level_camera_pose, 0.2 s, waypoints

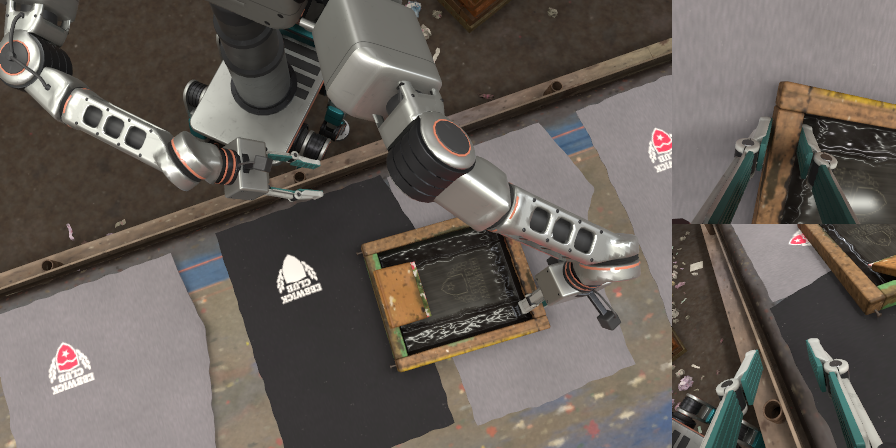R -59 1001 296, 76 64 7, 10 0 -100, 51. L 390 1059 55, -9 97 -22, -95 -15 -26, 28. Camera 1087, -1 98 20, 100 1 0
R485750324576564507510500400051 L597765264491597478405485474028

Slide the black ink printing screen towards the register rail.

R485750324576564507509500400051 L585765268487597480404483478000
